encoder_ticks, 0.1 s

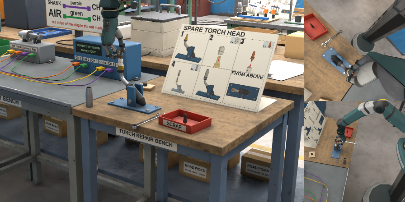R joints 22 55 86 40 170, 601 -233 199, 59 -13 -80, -78 17 -60, 8, tips 18 33 124, 24 50 124, 6 61 125. Torso joints 835. Base. Camera -997 -1064 582, 87 38 -30, 40 -91 1
2302,2671,3022,2498,3981,8,18,33,124,24,50,124,6,61,125,835,0,0,2048

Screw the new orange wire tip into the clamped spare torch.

2300,2672,3025,2496,3984,18,17,28,123,25,60,124,6,67,125,835,0,0,2048
